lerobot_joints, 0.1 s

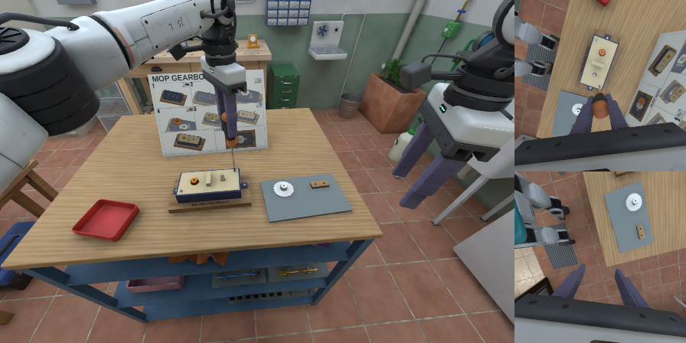R joints 103 58 -83 110 -77 105 -20, 409 -270 1090, 0 0 -100, 96 -27 0, 71. L joints 103 4 -95 37 -79 98 -21, 610 95 1078, 0 0 -100, 81 59 -1, 29. Torso joints 397. Camera 151 3 1370, 71 2 -70, 3 -100 0
{"right_j1.pos": 103.4, "right_j2.pos": 57.8, "right_j3.pos": -82.7, "right_j4.pos": 110.1, "right_j5.pos": -76.5, "right_j6.pos": 105.0, "right_j7.pos": -19.6, "right_grip.pos": 56, "left_j1.pos": 103.0, "left_j2.pos": 3.7, "left_j3.pos": -94.7, "left_j4.pos": 36.6, "left_j5.pos": -78.8, "left_j6.pos": 98.3, "left_j7.pos": -20.9, "left_grip.pos": 23, "t1.pos": 397.5}

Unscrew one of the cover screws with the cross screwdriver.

{"right_j1.pos": 103.4, "right_j2.pos": 57.8, "right_j3.pos": -82.7, "right_j4.pos": 109.9, "right_j5.pos": -76.6, "right_j6.pos": 105.1, "right_j7.pos": -19.7, "right_grip.pos": 56, "left_j1.pos": 103.2, "left_j2.pos": 4.4, "left_j3.pos": -95.4, "left_j4.pos": 38.0, "left_j5.pos": -78.1, "left_j6.pos": 97.6, "left_j7.pos": 6.7, "left_grip.pos": 0, "t1.pos": 397.3}
